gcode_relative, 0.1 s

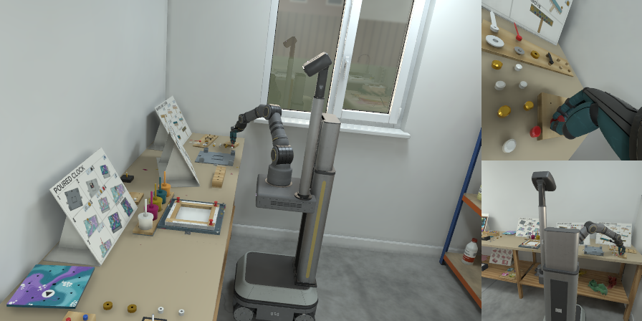R 354 -501 855, -1 0 -100, 50 -86 -1, 3, tips 13 30 104, 18 46 105, 4 47 106. Base. Camera 227 1973 1625, 2 -94 -34, -99 -6 9

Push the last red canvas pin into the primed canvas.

G91 G1 X2.5 Y5.0 Z15.6 A-0.2 B-0.4 C1.5 S0.0
